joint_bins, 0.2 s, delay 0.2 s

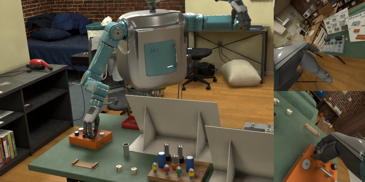R joints 0 33 11 100 4 -78 53, 402 -521 67, 0 -1 -100, 56 -83 0, 15, tips 15 33 124, 24 62 125, 6 64 125. L joints 82 58 -28 119 76 -115 45, 415 315 492, 0 0 -100, -100 0 0, 96, tips 15 12 123, 21 -106 124, 4 -106 125. Torso joints 389. Base. Camera 1996 -953 807, -88 37 -31, 41 91 -6

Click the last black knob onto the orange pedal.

128 128 128 128 128 128 128 56 128 126 128 128 129 128 128 130 128 128 128 128 128 128 128 128 255 128 128 128 128 128 128 128 128 128 128 128 128 128
